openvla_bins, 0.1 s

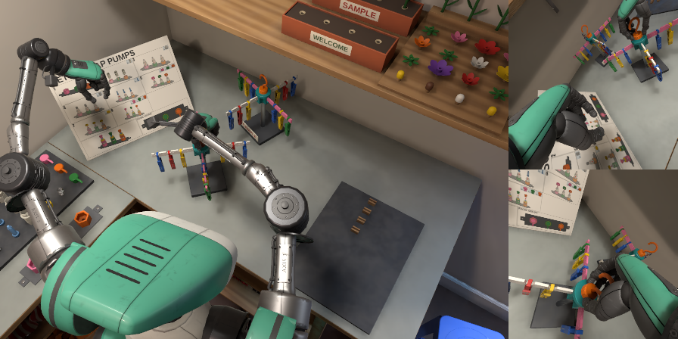R -161 -84 1255, 0 57 82, 13 -81 57, 21, tips 15 28 124, 21 65 126, 4 64 126, -13 58 121, -28 60 110. L -459 -214 1246, 1 58 82, -91 35 -23, 9, tips 15 -30 124, 15 -65 126, 7 -43 74, -10 -41 66, -22 -39 60. Base. Camera 1181, 0 -58 -82

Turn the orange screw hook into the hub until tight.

128 128 128 128 137 140 16 128 128 128 128 128 128 128 128 128 128 128 128 128 128 128 128 128 128 128 128 128 25 128 128 128 128 128 128 128 128 128 128 128 128 128 128 128 128 128 128
